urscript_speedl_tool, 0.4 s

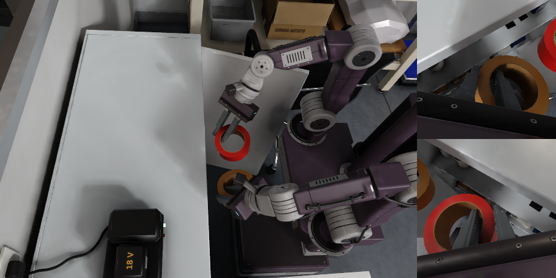R 112 857 537, -36 84 -40, -74 0 67, 25. L 120 858 336, -40 84 37, 68 0 73, 26. Camera 1147, 7 85 52, 100 -8 0

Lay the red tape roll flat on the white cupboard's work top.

speedl(in_tool([0.015, -0.001, -0.023, 0.00, 0.00, 0.00]), a=5) # right
rq_move(252) # right
speedl(in_tool([0.017, 0.001, -0.022, 0.00, 0.00, 0.00]), a=5) # left
rq_move(255) # left
